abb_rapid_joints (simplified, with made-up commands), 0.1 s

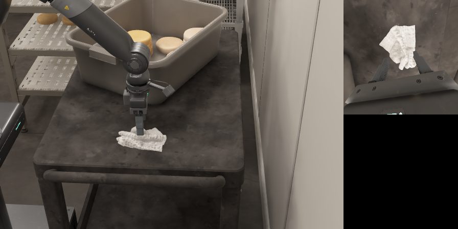R joints -4 26 -3 108 2 46 -4, 583 13 884, 0 0 -100, 6 -100 0, 67. Camera 795 -1216 1781, -8 82 -57, 100 8 -2
MoveAbsJ [-4.1,26.1,-3.3,108.4,2.0,45.6,-3.8], v10, fine, tool0;
g_MoveTo 67.2;

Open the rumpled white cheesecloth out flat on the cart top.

MoveAbsJ [-4.1,28.0,-3.2,107.3,2.1,44.9,-3.8], v80, fine, tool0;
